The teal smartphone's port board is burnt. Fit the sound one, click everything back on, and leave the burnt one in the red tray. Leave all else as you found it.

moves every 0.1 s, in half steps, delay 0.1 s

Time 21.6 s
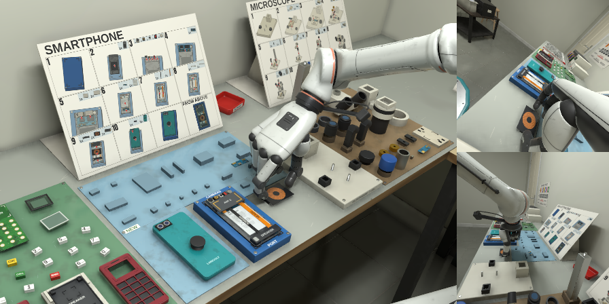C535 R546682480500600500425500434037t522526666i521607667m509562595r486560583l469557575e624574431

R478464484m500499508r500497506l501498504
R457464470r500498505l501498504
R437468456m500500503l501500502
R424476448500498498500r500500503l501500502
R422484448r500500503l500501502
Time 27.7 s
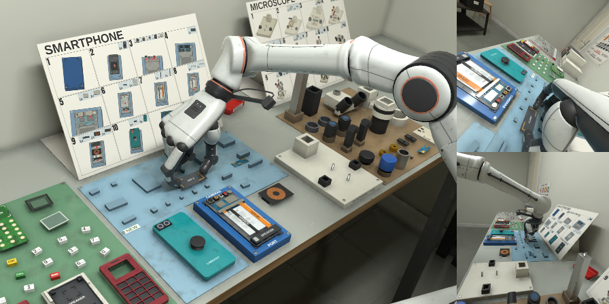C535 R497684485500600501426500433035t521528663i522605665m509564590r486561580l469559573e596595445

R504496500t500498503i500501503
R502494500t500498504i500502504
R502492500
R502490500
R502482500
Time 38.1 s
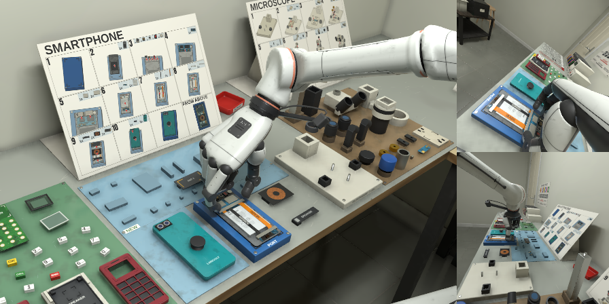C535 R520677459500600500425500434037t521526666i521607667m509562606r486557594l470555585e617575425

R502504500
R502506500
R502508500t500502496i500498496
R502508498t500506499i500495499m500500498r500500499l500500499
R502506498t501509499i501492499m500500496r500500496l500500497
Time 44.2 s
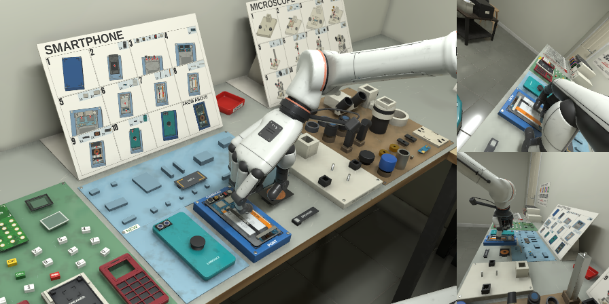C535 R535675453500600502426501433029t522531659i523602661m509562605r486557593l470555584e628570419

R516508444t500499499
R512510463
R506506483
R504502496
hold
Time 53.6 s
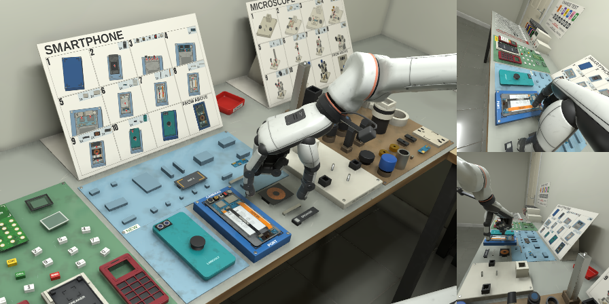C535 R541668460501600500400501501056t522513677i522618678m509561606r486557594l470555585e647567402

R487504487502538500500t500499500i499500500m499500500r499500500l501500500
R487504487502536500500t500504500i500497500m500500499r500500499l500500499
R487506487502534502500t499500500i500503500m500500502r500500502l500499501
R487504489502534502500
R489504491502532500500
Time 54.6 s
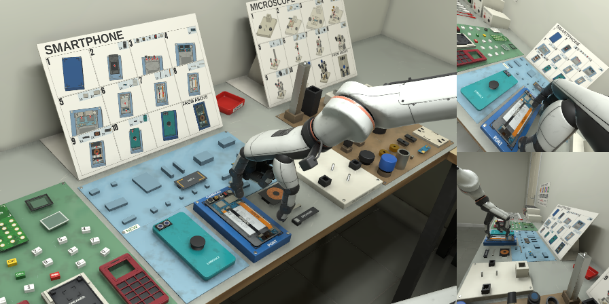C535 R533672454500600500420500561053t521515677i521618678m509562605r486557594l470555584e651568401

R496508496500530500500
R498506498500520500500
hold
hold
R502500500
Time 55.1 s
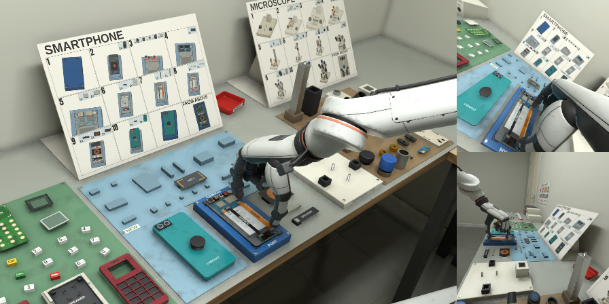C535 R532673453500600500434500575053t521515677i521618678m509562605r486557594l470555584e649567402

R502502498
R502506498
R502508498
R500510500
R500508500
R502504500
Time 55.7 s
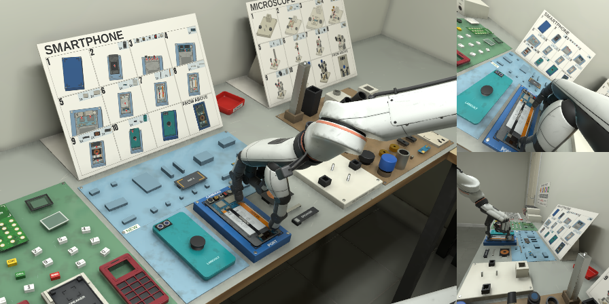C535 R532675453500600500433500575053t521515677i521618678m509562605r486557594l470555584e648567403

R502502500
Rt501500500
hold
Rt501503500i500497500
Rt500505500i500495500
hold
Ri500495500
Rt500504500i500495500
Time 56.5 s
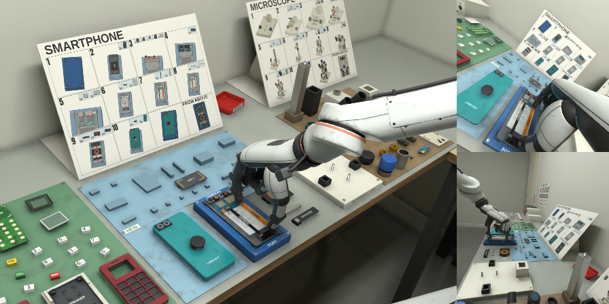C535 R532675453500600500433499575049t521517677i521615678m509562605r486557594l470555584e647567403

Ri500499500
Rt501502500i501497500
Rt501507499i501492499m500500497r500500497l501501498
Rt501512499i501487499m500499495r500500496l501501496
Rt501513499r500500496
Ri501487499m500500495r500500496l501501496
R504500500m500500495r500500496l501501496
R504498500r500501496
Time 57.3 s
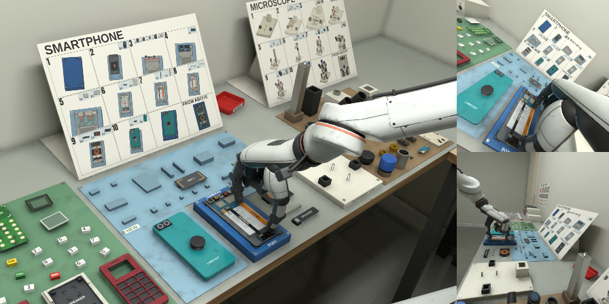C535 R532675453500600500433499574049t521518677i521615678m509561599r486557588l470557579e647567403

Rm500500496r500501496l500501497
R502496502m500500496r500501496l500501497
R502494500
R502492500m500501496r499501496l500501497
R502490500
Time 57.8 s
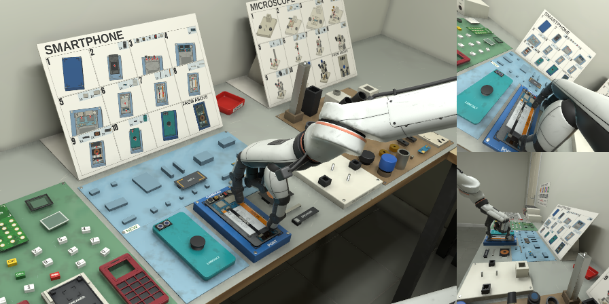C535 R532675453500600500433500575049t522518677i521615678m509561593r486558583l470558575e648567403

R502492500
R502490500m500502498r500502499l500501499
R500488502
R500490502
hold
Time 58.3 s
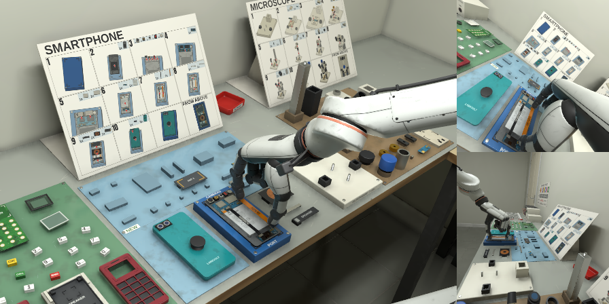C535 R532672453500600500433500575050t522518677i521615678m509564589r486560580l469560572e649567402

hold
hold
R509486505
R517478510
R533492523
R546518535
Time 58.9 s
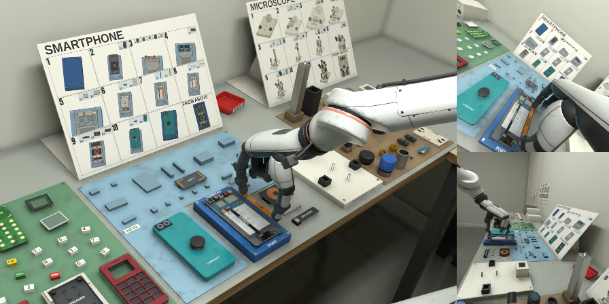C535 R534669455499600500433499575050t522518677i521615678m509564589r486560580l469560572e651567401

R542540532
R529550523502500500500
R515544512
R509530505
R504518502
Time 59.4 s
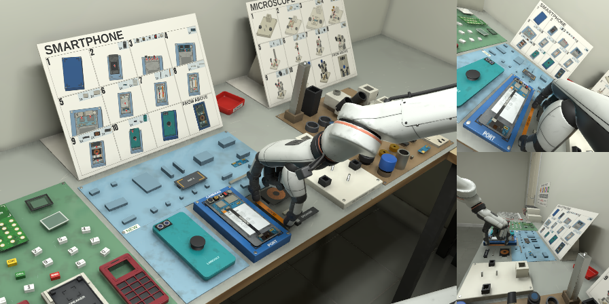C535 R542680461500600501433500574050t522518677i521615678m509564589r486560580l469560572e651568401

R502512500
hold
hold
Rr499501499
R502498500t500509499i501490499m500499504r500500502l501499502
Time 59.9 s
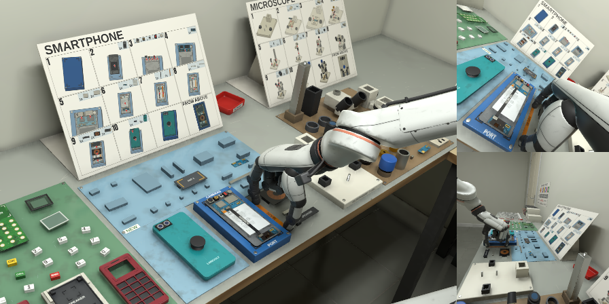C535 R542682461500600501433499574050t521518677i521615678m509564589r486560580l469560572e650567401

Rt500502500i500498500m500497510r500499505l501497507
R502496502t500497500i500503500m500501511r500499509l502495509
R502492502m500499512r500498506l501497509
R502490500t500497500i500504500m500500508r500499503
R500484500i500501500r500500503
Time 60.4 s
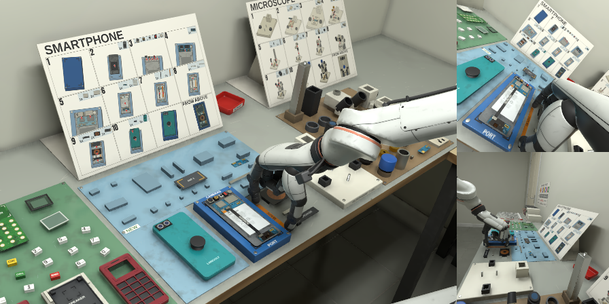C535 R542681461500600501433499574053t521516677i521617678m509562603r486558588l470555582e650567401

R500476498r500500503l500500502
R493466495r500500503
R484460486r500499502
R465458472r500499502
R449464457r500499502
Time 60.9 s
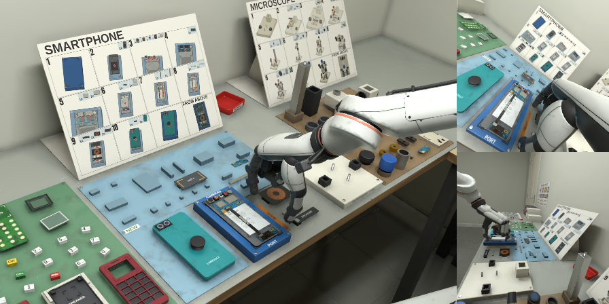C535 R540674459500600501433499575054t521515677i521618678m509562605r486558592l469555585e653568400

R443478452
R447496455
R465512470
R484520484
R495512494
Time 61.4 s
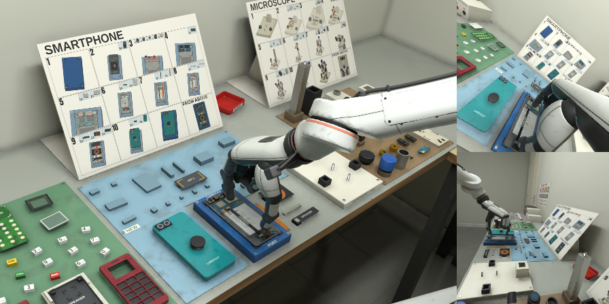C535 R527672448501600501433499575054t521515677i521618678m509562605r486557594l469555585e646567403

hold
hold
R502504502
R500510500
R500512500
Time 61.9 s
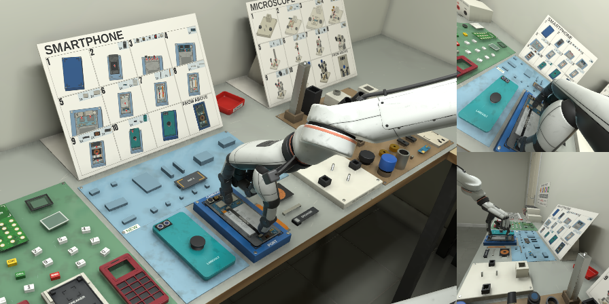C535 R526673448500600501433499574054t521515677i521618678m509562605r486557594l469555585e645567404

R502508500
R504506502
R502504502
R502504500
R502502500
hold
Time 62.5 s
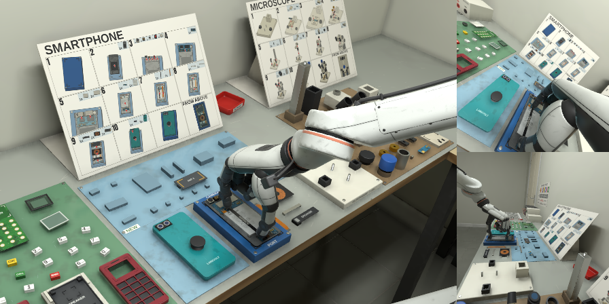C535 R526675448500600501433499574054t521515677i521618678m509562605r486557594l469555585e643567404

Rt500503500i500497500
Rt500505500i500495500
hold
Rt500505500i500495500
Rt500499500i500499500
Rt500505500i501495500m500500499r500500499l501501499
Rt500510499i501490499m500499495r500500496l501501496
Rt501513499i502487499
Rm500500495r500500496l501501496
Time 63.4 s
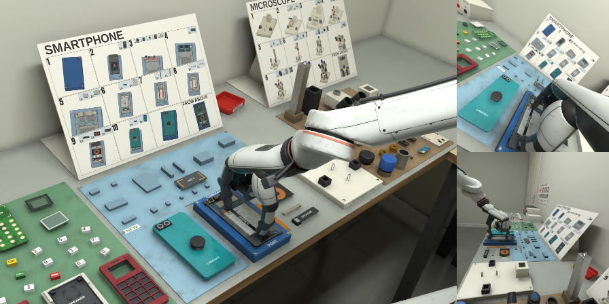C535 R526675448500600501433499574049t521517677i521614678m509562604r486557592l470556583e643567404

Rm500500495r500500496l501501496
R502500500r500500496
R502498500i501487499m500500496r500501496l500501497
R502496500m500500496r500501496l500501497
R502494500
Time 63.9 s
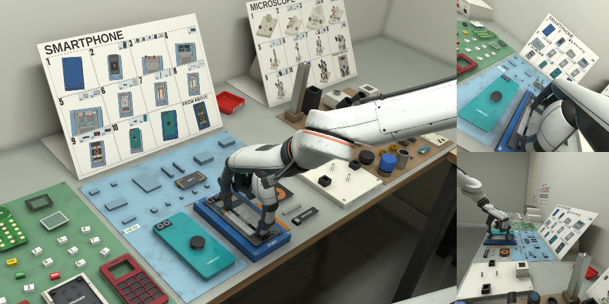C535 R526675448500600501433499575049t521517677i522614678m509561596r486557586l470557577e643567404

R502492500m500500496r499501496l500501497
R502492500
R502492500m500501497r499502498l500501498
R502490500
R502488500m500502498r500502499
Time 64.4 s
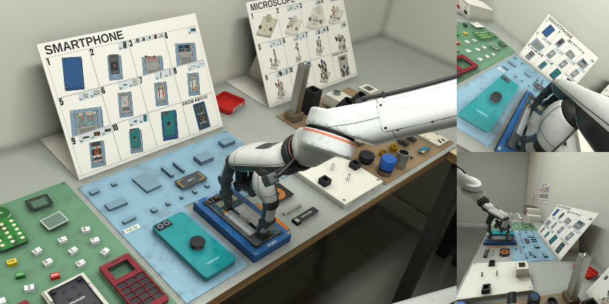C535 R526674448500600501433499574049t521517677i522614678m509562591r486559581l469559573e644567404

R502490500
hold
hold
hold
R487492493
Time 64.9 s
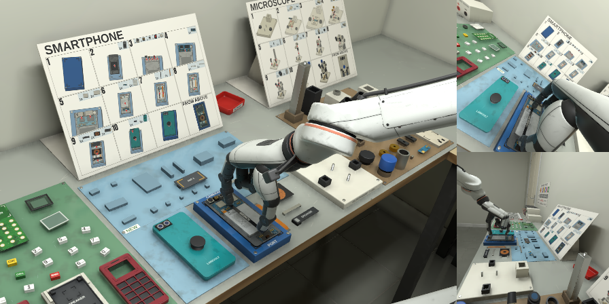C535 R526672448500600501433499574050t521517677i522614678m509564589r486560580l469559573e645567403

R470484481
R448484467
R431488457
R420494448
R414500445
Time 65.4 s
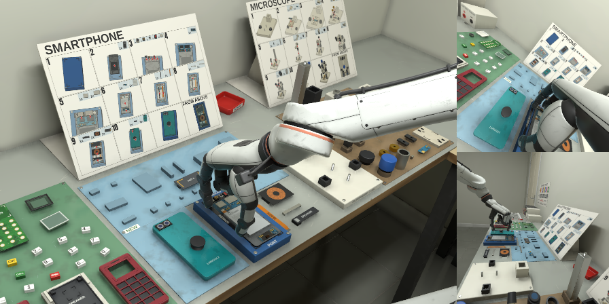C535 R513670440500600501433499575050t521517677i522614678m509564589r486560580l469559573e637568405

R412510443498500502500
R416520445
R429532453
R444540466
R470538481
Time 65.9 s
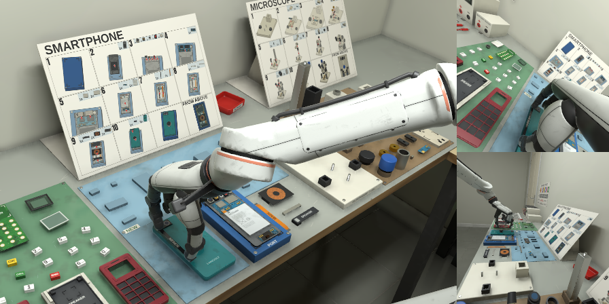C535 R491675426501600501434500575050t521517677i522614678m509564589r486560580l469559573e615572404

R489530491
R500520500
R502512502500500502500
R502504502
hold
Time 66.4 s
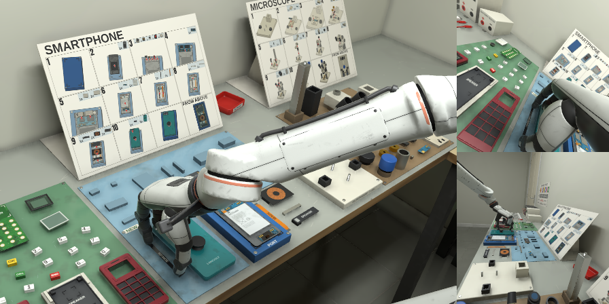C535 R488682424500600501434499575050t521517677i522614678m509564589r486560580l469559573e609575403

hold
Rt501512499i501488499m500500502
Rt500506500i500494500m500499507r500498505l501498504
Rt500499500i500501500m500499508r500498506l502496507
R502498500t500498500i500504500m500498512r500498511l501498506
R502496500t500497500m500499511l500499504
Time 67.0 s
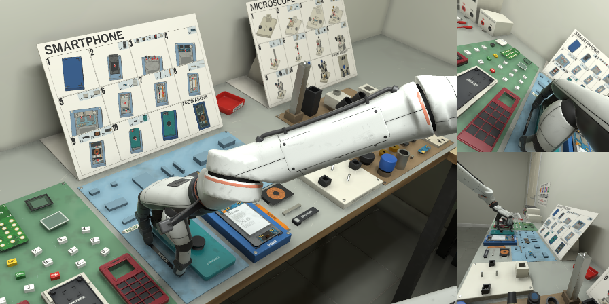C535 R488682424499600501433499575050t521517677i522614678m509563596r486558586l470556578e609575403

R500490502i500504500r500499507l500499502
R500482502i500501500r500500503l500500502
R504474502r500500502l500500503
R510466501
R517462504l501500502
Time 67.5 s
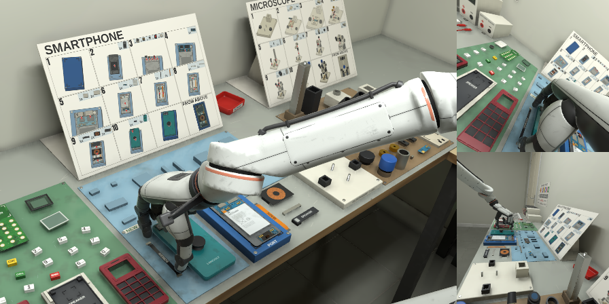C535 R488678424500600501434499575054t521514677i522618678m509562606r486557594l469556583e610574403

R521462508t500501500l501500502
R525468507
R517480504
hold
hold
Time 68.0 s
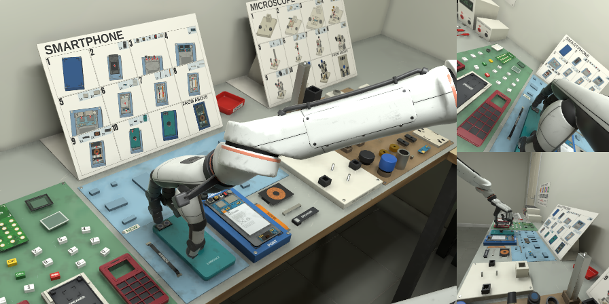C535 R493670426499600501434499575054t521515677i522618678m509562606r486557594l470556585e617572404

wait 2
Rt500499500i500501500
Rt500493501i499509501
Rt500482501i500520501
Rt500475499i500525498
Rt500478497i501519497
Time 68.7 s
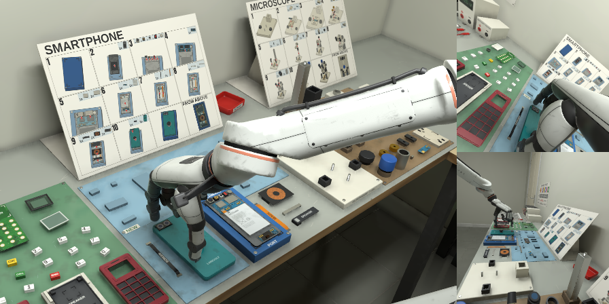C535 R493670426500600501434499575075t521502678i521635679m509562606r486557594l470556585e617572403

hold
hold
hold
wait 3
R504496502500496500500t500510501i499496501
R508492503500492500500t500516502i499491502
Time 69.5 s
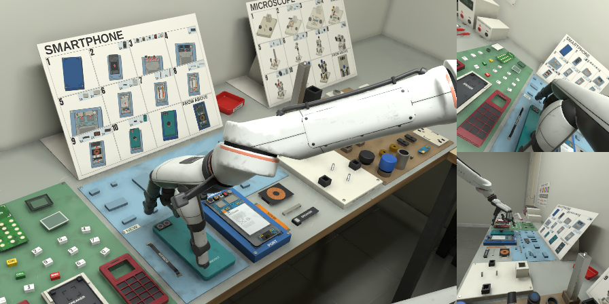C535 R493670426500600501434499575099t521485675i522648676m509562606r486557594l470556585e617572403

R513490505500486502500t500517501i500487501
R517492504498482500500t500514500i500486500
R521494506498480500500t500512500i500489500
R523496508500482500500t500513500i500488500
R525496507500482500500t500513499i500487500
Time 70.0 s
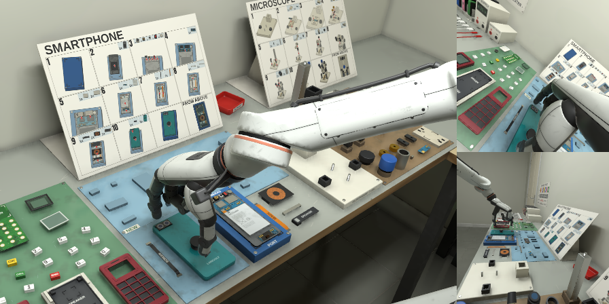C535 R496669427500600500424499565067t521508676i521630678m509562606r486557594l470556585e623570404

R523496508500480500500t500511496i500488500
R523496508500480500500t500509491i500488493
R525498507500482500500t501510483i500488486
R525498507498482500500t501506487i502488480
R523498508498480500500t501504491i502489486
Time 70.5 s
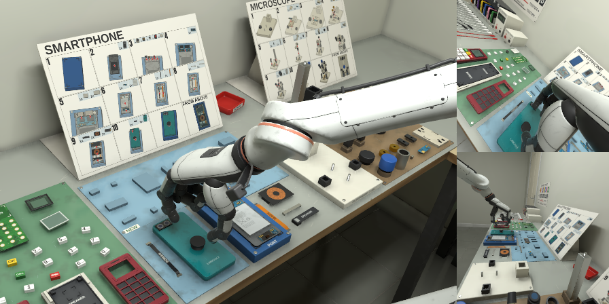C535 R502668429500600501413499550037t522527667i521608671m509562606r486557594l470556585e630568405

R523498508500480500500t501507494i502489493
R523498508500482500500t502512496i502490499
R525500507498482500500t501510497i501494500
R523500508498480500500i501495500
R523500508498480500500i500496500
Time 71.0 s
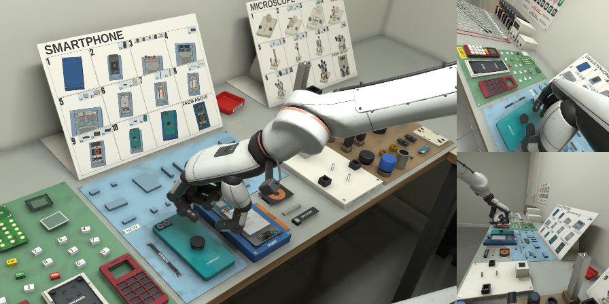C535 R508668430499600501406499534015t524540655i525592657m509562606r486557594l470556585e636568405

R523500508500482500500
R525500507500482500500t500502500
R523500506498482498500t500503500
R523500506498480498500t500499500
R523500508500480500500t500501499i500496498m500500499r500500498l500500499
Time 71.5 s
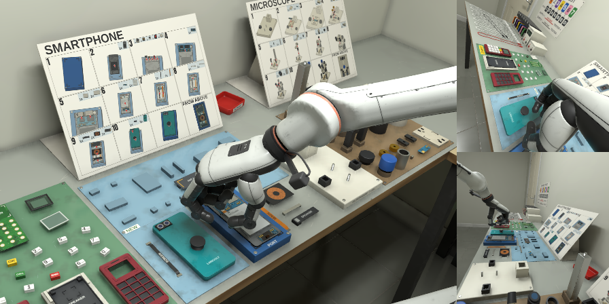C535 R514669432499600501401499516010t524543655i525589657m509562606r486557594l470556585e641567405

R523500508500480500500t500502500i500499500m500501500r500500499
R525502507498482500500t500503499i500498499m500500499
R523502510498482500500t501505499i501496499m500500497r500500497l501500497
R523502508500480498500t500501500i500501500m500500501r500500501l500500501
R523502508500480498500i500502501
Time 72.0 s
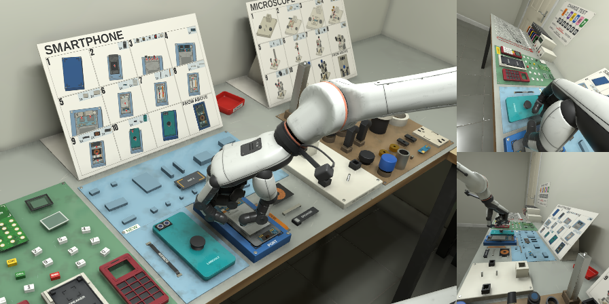C535 R520669434499600501400499498006t524546654i525586656m509562604r486557593l470556583e643567404

R523502508500480500500l500500502
R523500508498482500500
R525502507498482498500
R523502508500480498500
R523502508500480500500
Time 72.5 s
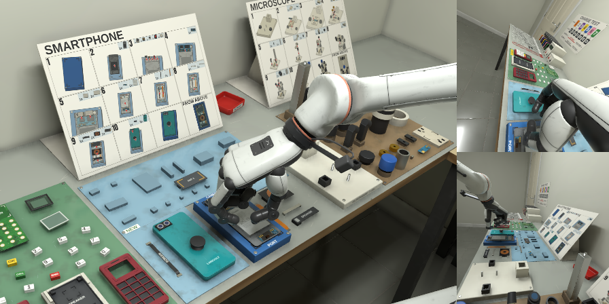C535 R526670436499600500402499479007t524546654i525588657m509562606r486557594l470556585e643567404

R523502508500482500500
R523504508500482498500
R523504508498480498500
R523504508498480498500
R523504508500482498500
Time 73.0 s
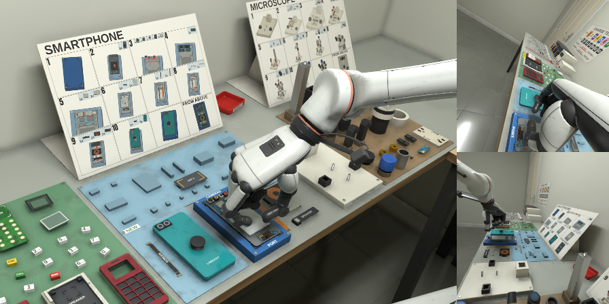C535 R531671438499600501408500462007t524546654i525588657m509562606r486557594l470556585e642567405

R521504508500482498500
R521504506500480500500
R517506506500482500500
R512506503498486498500
R506504501498490498500
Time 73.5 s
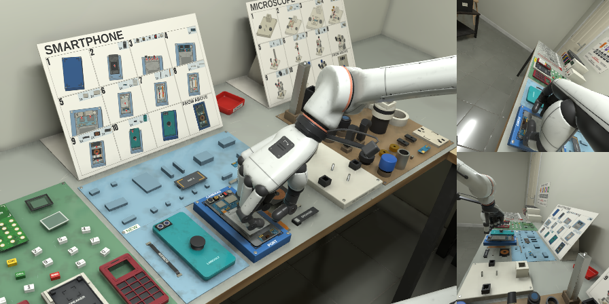C535 R537673440499600501416500446007t524546654i525588657m509562606r486557594l470556585e640567407

R504502502
hold
hold
hold
R502510500t500505501i500495500
R502522500500498500500
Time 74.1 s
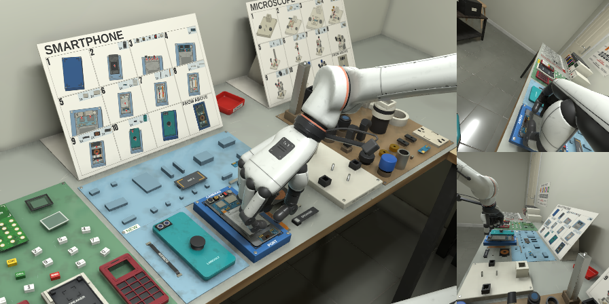C535 R537674440500600500418500442007t524546654i525588657m509562606r486557594l470556585e639568408

R502528500t500505500i500494500
R502524500t500501499i500498499m500500499r500500499l501500499
R502518500t500502498i500497498m500500496r500500496l501500496
R502514500t500498500i500499500m499500500r499500500l501500500
R502508500t500500499i500497500m499500500r499500500l500500501
